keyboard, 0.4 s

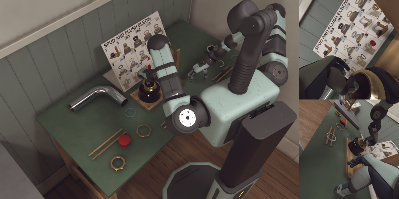R 260 1138 1040, 0 100 -1, -98 0 -18, 68, tips 13 -1 104, 20 79 106, 5 79 105, -8 34 55. L -34 1126 1021, -19 97 14, 62 23 -75, 10, tips 15 -23 90, 14 -56 91, 5 -36 62, -8 -34 55. Base. Camera 2013, 0 79 62, 100 0 0

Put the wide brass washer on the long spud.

L> r6
